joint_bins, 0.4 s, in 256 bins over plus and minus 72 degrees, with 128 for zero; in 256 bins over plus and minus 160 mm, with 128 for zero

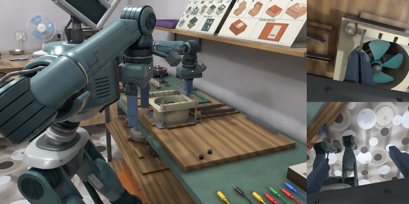R joints 113 68 -75 126 -60 113 -114, 299 -268 1099, 0 0 -100, 0 -100 0, 110. L joints 103 77 -96 116 -84 95 -20, 383 357 962, 0 -1 -100, -85 -53 0, 2. Torso joints 350. Base. Camera 441 -858 1333, -17 93 -33, 98 18 1

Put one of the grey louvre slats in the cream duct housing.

128 128 128 128 128 128 128 255 126 129 127 128 126 126 128 0 128 128 128 128
